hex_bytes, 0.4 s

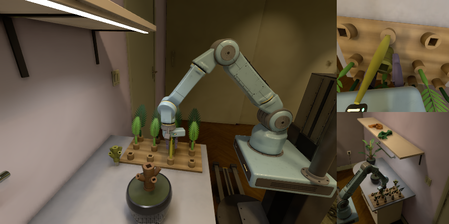R 13 449 644, 4 98 -18, -99 1 -16, 29. Base. Camera 1313, 1 38 92, 100 -3 0

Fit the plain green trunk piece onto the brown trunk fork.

8118585A07617FE7F2FAF800800800
